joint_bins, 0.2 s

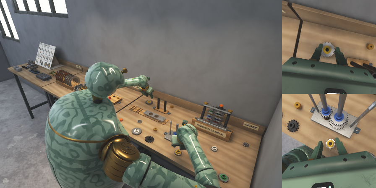R joints 71 46 -72 119 90 -79 -151, 469 -100 915, 24 44 -86, 88 -47 1, 41. L joints 65 58 -55 85 76 -86 -109, 614 452 913, 46 19 -87, 37 -93 -1, 41. Torso joints 297. Base. Camera -52 -618 1648, 42 76 -49, 87 -49 -2

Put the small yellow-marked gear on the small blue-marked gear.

121 127 127 125 120 133 124 96 128 128 128 128 128 128 128 95 128 128 128 128
